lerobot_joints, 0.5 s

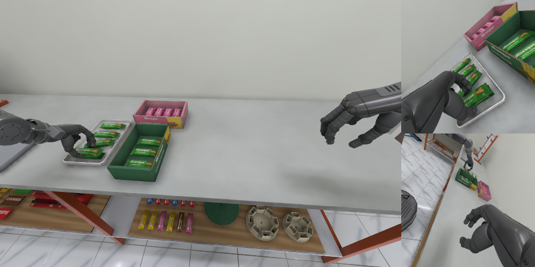R joints 85 61 -33 97 110 -99 -30, 472 -294 975, 2 4 -100, 31 95 4, 31, tips 15 24 125, 24 70 125, 6 70 125, -10 40 66, -21 39 59. L joints 58 78 -35 101 73 -64 16, 543 450 823, 3 0 -100, -100 5 -3, 40, tips 15 -19 125, 24 -75 125, 7 -74 125, -10 -40 66, -21 -39 59. Torso joints 139. Base. Head 4 28. Camera 204 7 1219, 75 6 -66, 7 -100 -2
{"right_j1.pos": 85.5, "right_j2.pos": 60.5, "right_j3.pos": -32.8, "right_j4.pos": 97.5, "right_j5.pos": 109.8, "right_j6.pos": -99.3, "right_j7.pos": -30.2, "right_grip.pos": 33, "right_thumb_x.pos": 14.9, "right_thumb_y.pos": 23.6, "right_thumb_z.pos": 124.5, "right_index_x.pos": 24.0, "right_index_y.pos": 69.8, "right_index_z.pos": 125.4, "right_middle_x.pos": 6.3, "right_middle_y.pos": 69.9, "right_middle_z.pos": 125.4, "right_ring_x.pos": -9.8, "right_ring_y.pos": 39.7, "right_ring_z.pos": 65.6, "right_little_x.pos": -21.4, "right_little_y.pos": 38.9, "right_little_z.pos": 59.2, "left_j1.pos": 58.0, "left_j2.pos": 78.0, "left_j3.pos": -35.1, "left_j4.pos": 100.7, "left_j5.pos": 73.0, "left_j6.pos": -64.1, "left_j7.pos": 16.4, "left_grip.pos": 42, "left_thumb_x.pos": 14.9, "left_thumb_y.pos": -19.4, "left_thumb_z.pos": 124.5, "left_index_x.pos": 23.9, "left_index_y.pos": -74.6, "left_index_z.pos": 125.5, "left_middle_x.pos": 6.7, "left_middle_y.pos": -74.3, "left_middle_z.pos": 125.0, "left_ring_x.pos": -9.5, "left_ring_y.pos": -40.2, "left_ring_z.pos": 65.8, "left_little_x.pos": -21.5, "left_little_y.pos": -39.4, "left_little_z.pos": 59.3, "t1.pos": 139.1, "forward.pos": 0.0, "left.pos": 0.0, "turn_left.pos": 0.0, "pan.pos": 4.0, "tilt.pos": 28.0}

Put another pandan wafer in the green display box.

{"right_j1.pos": 85.5, "right_j2.pos": 60.5, "right_j3.pos": -32.8, "right_j4.pos": 97.5, "right_j5.pos": 109.8, "right_j6.pos": -99.3, "right_j7.pos": -30.2, "right_grip.pos": 33, "right_thumb_x.pos": 15.4, "right_thumb_y.pos": 23.1, "right_thumb_z.pos": 124.2, "right_index_x.pos": 24.5, "right_index_y.pos": 70.1, "right_index_z.pos": 125.5, "right_middle_x.pos": 6.3, "right_middle_y.pos": 70.0, "right_middle_z.pos": 125.4, "right_ring_x.pos": -9.9, "right_ring_y.pos": 39.8, "right_ring_z.pos": 66.3, "right_little_x.pos": -21.5, "right_little_y.pos": 39.0, "right_little_z.pos": 59.2, "left_j1.pos": 57.0, "left_j2.pos": 78.1, "left_j3.pos": -35.4, "left_j4.pos": 100.7, "left_j5.pos": 72.6, "left_j6.pos": -62.7, "left_j7.pos": 16.6, "left_grip.pos": 36, "left_thumb_x.pos": 14.9, "left_thumb_y.pos": -25.3, "left_thumb_z.pos": 124.5, "left_index_x.pos": 23.9, "left_index_y.pos": -69.6, "left_index_z.pos": 125.5, "left_middle_x.pos": 6.7, "left_middle_y.pos": -69.3, "left_middle_z.pos": 125.0, "left_ring_x.pos": -9.5, "left_ring_y.pos": -40.2, "left_ring_z.pos": 65.8, "left_little_x.pos": -21.3, "left_little_y.pos": -39.3, "left_little_z.pos": 59.0, "t1.pos": 139.1, "forward.pos": 0.0, "left.pos": -0.1, "turn_left.pos": 0.0, "pan.pos": 3.9, "tilt.pos": 28.0}
